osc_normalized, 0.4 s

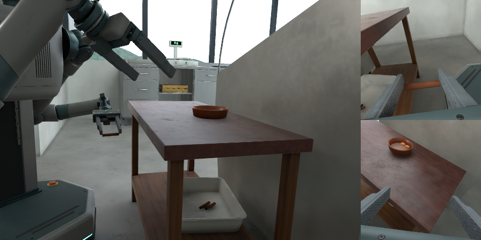R 615 0 622, 25 78 -57, 97 -24 9, 128. L 161 335 353, 74 -58 -35, -62 -78 -2, 73. Camera 1010 -559 625, -47 86 -17, 87 48 3

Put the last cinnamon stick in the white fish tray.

[0.000, 0.000, 0.000, 0.000, 0.000, 0.000, -1.00, 0.220, 0.072, -0.556, 0.028, 0.062, 0.103, -0.08]
